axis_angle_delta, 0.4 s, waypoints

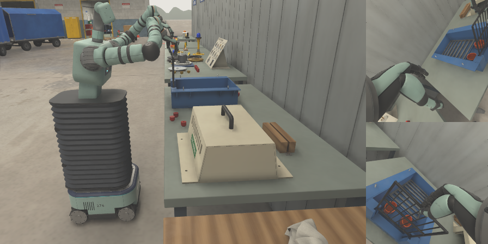R 508 -2 309, 4 8 -100, 100 1 4, 1, tips 13 33 104, 17 46 105, 4 46 105. L 472 349 380, 1 0 -100, -96 29 -1, 68, tips 13 1 105, 18 -80 105, 3 -79 106. Base. Camera 471 -1621 507, 5 93 -37, 100 -6 -2

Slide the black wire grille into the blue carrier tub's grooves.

right position: 0.0 -0.5 -0.2; rotation: -0.85 0.53 -0.01 0.5; gripper: 0.0; thumb: 0.1 1.5 -0.6; index: 0.0 -1.0 -0.4; middle: 0.0 -0.6 -0.3
left position: -0.1 0.0 0.0; rotation: -0.13 -0.03 0.99 0.5; gripper: 6.8; thumb: 0.0 0.0 0.0; index: 0.0 0.0 0.0; middle: 0.0 -0.1 0.0
base: 0.0 0.0 0.0
